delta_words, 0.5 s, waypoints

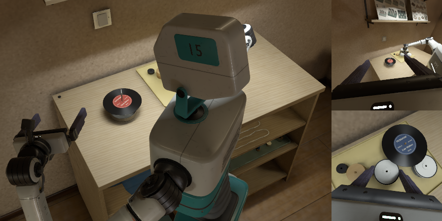R 77 1264 1528, 9 89 45, 98 0 -19, 91. L -304 798 772, 7 30 95, 98 -18 -1, 128. Base. Camera 2114, 0 71 70, 100 1 0

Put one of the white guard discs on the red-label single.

R left 89 up 105 near 75 ccw 26 close 11 L right 0 B500500500
